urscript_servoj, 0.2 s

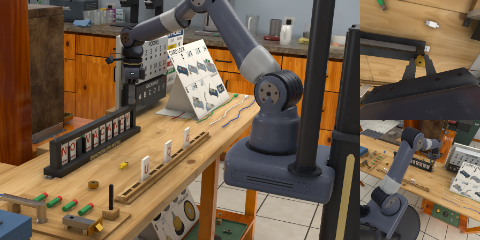R joints 15 52 60 0 67 139, 610 -145 920, 0 0 -100, 44 -90 0, 25. Torso joints 498. Base. Camera -239 1512 1389, 36 -89 -28, -92 -38 5
servoj([0.2582, 0.9088, 1.0556, 0.0007, 1.1760, 2.4299])
rq_move(197)
set_torso([0.498])
set_base([0.000, 0.000, 0.0000])

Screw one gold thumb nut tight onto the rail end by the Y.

servoj([0.2583, 0.9114, 1.0562, 0.0002, 1.1737, 2.8836])
rq_move(254)
set_base([0.000, 0.000, 0.0001])
